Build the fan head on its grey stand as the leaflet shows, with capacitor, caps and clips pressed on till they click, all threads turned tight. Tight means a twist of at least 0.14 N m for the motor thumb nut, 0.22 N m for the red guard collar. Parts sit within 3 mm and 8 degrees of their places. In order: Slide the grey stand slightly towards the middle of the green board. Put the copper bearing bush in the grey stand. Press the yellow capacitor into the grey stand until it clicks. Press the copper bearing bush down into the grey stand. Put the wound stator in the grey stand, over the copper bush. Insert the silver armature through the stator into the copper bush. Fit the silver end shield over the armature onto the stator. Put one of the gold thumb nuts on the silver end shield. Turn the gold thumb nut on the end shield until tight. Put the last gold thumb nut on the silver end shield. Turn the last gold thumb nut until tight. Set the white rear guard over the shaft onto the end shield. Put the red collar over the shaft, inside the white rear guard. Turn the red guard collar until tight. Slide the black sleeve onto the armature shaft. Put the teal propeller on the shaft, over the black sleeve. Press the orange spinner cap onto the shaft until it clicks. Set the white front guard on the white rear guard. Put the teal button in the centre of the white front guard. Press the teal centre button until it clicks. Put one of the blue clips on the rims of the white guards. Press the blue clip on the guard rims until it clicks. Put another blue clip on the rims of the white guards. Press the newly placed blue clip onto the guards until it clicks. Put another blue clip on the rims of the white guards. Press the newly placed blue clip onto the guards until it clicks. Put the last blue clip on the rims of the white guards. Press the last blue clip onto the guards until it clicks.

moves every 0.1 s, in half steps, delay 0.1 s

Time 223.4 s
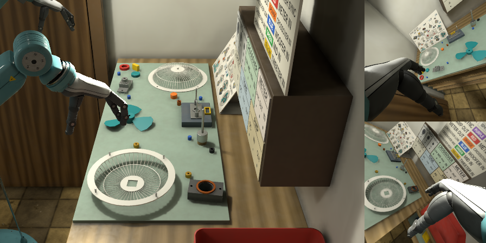C532 R458626451500600500590500543096t515488623i521606624m504606625e377614424 L390639625500600500410500457096t515512623i521394624m504394625e309632612

hold
Lt500501499i500498499
Lt500508497i500491496m500495498
Lt499515492i500485491m500486492
Lt500520487i500479485m500484489
Lt501516487i500485488m500485488
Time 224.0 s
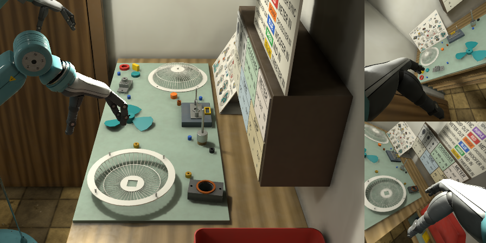C532 R458626451500600500590500543096t515488623i521606624m504606625e377614424 L390639625500600500410500457096t515523618i521384619m504384620e309632612

Lt499509492i500490491
Lt500504495m500492494
hold
Li500499499
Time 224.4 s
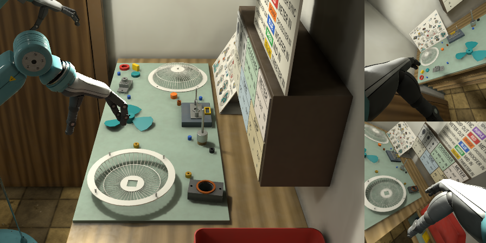C532 R458626451500600500590500543096t515488623i521606624m504606625e377614424 L390639625500600500410500457096t515536607i521371608m504371610e309632612

B504501498
B514503494
B527506488
B539509482
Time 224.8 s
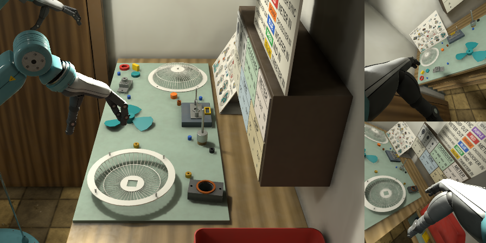C532 R459626451500600501591499541096t515488623i521606624m504606625e380614427 L394638626500600500409500458096t516536606i521370607m504369608e315632616

B549511477
B555512474
B558512473
B557512474
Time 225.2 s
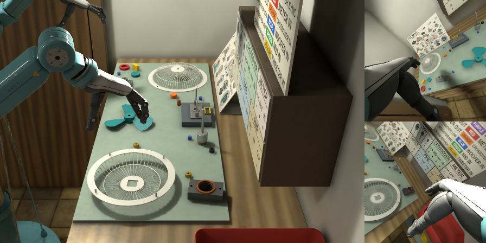C532 R472626455500600500594500535096t515488623i521606624m504606625e392614436 L420638635500600500406500465096t516536606i521370607m504369608e342632630

B553512476
B547511478
B537508483
B525505488
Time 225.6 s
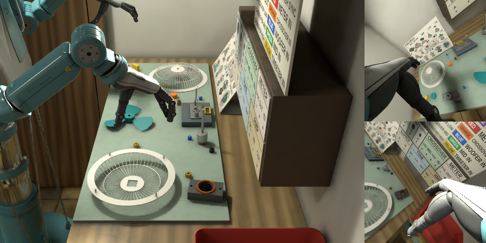C532 R486626458500600500596500528096t515488623i521606624m504606625e403614444 L447639641500600500404500472096t516536606i521370607m504369608e366632641

B511502494
hold
hold
hold
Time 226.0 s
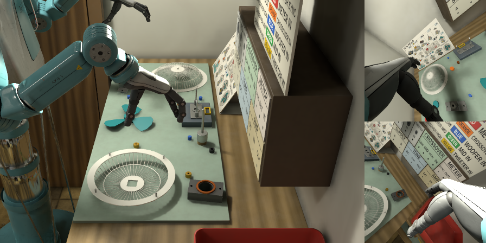C532 R488626457500600500596500526096t515488623i521606624m504606625e405614445 L452638641500600500404500474096t516536606i521370607m504369608e370632642

hold
hold
hold
hold
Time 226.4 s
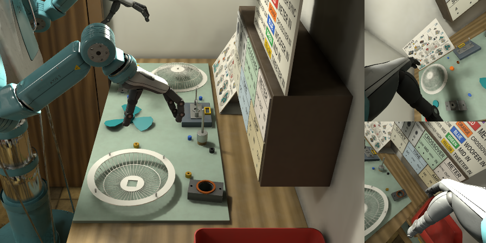C532 R488626457500600500596500526096t515488623i521606624m504606625e405614445 L452639641500600500404500474096t516536606i521370607m504369608e370632642

hold
hold
hold
hold
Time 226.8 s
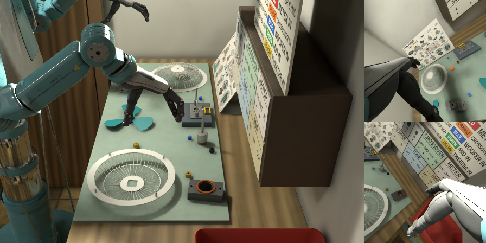C532 R488626457500600500596500526096t515488623i521606624m504606625e405614445 L452639641500600500404500474096t516536606i521370607m504369608e370632642

R500498500e504504498 L500498500e505504502
Re505506497 Le508508503
Re507508496 Le510512502
Re507510496 Le511514504
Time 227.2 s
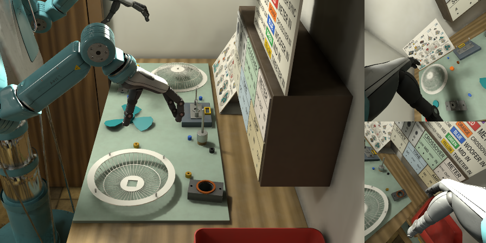C532 R488626457500600500596500526096t515488623i521606624m504606625e405615445 L452638641500600500404500473096t516536606i521370607m504369608e371633642

Re509512495 Le513516504
Re510514493 Le516518505
Re512514492 Le521520505
R500498500e514516493 L500498500e523522506
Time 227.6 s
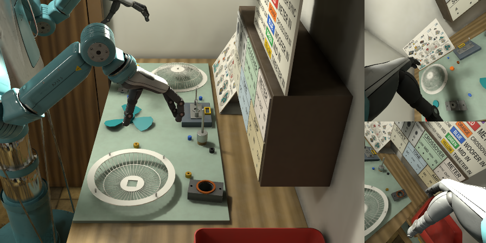C532 R488626457500600500596500526096t515488623i521606624m504606625e407618443 L452638641500600500404500473096t516536606i521370607m504369608e374637643

Re514518493 Le526524507
Re516518492 Le528524506
Re516518492 Le530526507
Re518518491 Le533526508
